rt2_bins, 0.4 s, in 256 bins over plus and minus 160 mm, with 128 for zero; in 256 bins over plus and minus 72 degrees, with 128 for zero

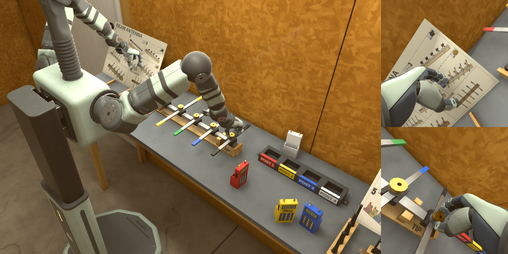R 494 -361 92, 0 1 -100, 99 -17 0, 18, tips 13 23 104, 20 55 105, 5 53 104, -8 36 47. L 514 279 166, -1 0 -100, -100 -1 1, 37, tips 13 -14 104, 20 -64 106, 5 -64 105, -9 -34 56. Base. Camera -380 -960 1031, 55 53 -65, 68 -73 -2

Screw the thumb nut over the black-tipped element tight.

0 127 129 127 128 128 55 244 128 128 127 128 128 128 128 128 128 128 128 128 128 129 128 128 128 128 140 128 128 128 128 128 128 128 128 128 128 128 128 128 128 128
